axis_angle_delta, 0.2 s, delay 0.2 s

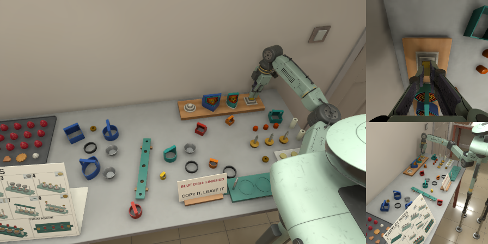R 827 -89 78, 0 15 -99, -100 0 0, 12. Base. Camera -61 455 969, 64 -12 -76, -17 -99 1

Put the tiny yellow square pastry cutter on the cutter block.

position: 0.0 0.0 0.0; gripper: 2.2
base: 0.0 0.0 0.0
